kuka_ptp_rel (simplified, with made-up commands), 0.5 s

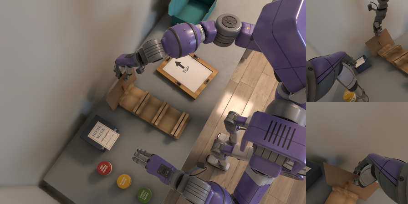R joints 123 -7 -84 51 62 -60 70, 676 177 973, 3 34 -94, 100 -1 2, 9, tips 15 37 125, 23 60 125, 7 60 125, -10 40 66. L joints 14 35 55 137 62 -77 -2, 398 413 954, 42 0 -91, -91 0 -42, 96, tips 15 12 123, 21 -106 124, 4 -106 125, -13 -107 122. Torso joints 351. Base. Camera 336 469 1806, 19 -29 -94, -86 -51 -2

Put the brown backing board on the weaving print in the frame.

R: GRIP(0.1)
R: SET_thumb({thumb_x 0.1, thumb_y 2.5, thumb_z -0.6})
R: SET_index({index_x 0.1, index_y -6.9, index_z 0.2})
R: SET_middle({middle_x -0.9, middle_y -2.4, middle_z 0.4})
